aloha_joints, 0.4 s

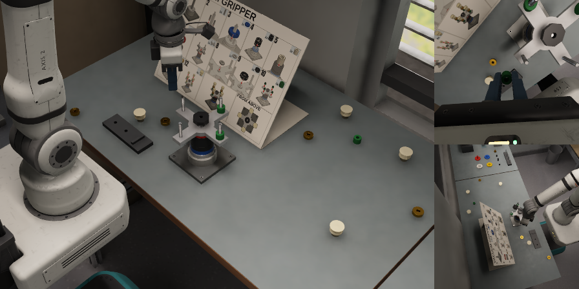R joints 0 2 132 1 47 39, 405 3 183, -1 1 -100, -64 -77 0, 17. Torso joints 517. Base. Camera -301 -833 1068, 50 49 -71, 70 -72 0
[-0.002, 0.041, 2.295, 0.013, 0.816, 0.688, 0.16, 0.517, 0.000, 0.000, 0.000]

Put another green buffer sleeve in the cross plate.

[0.117, 0.020, 2.307, 0.002, 0.820, 0.568, 0.11, 0.517, 0.000, 0.000, 0.000]
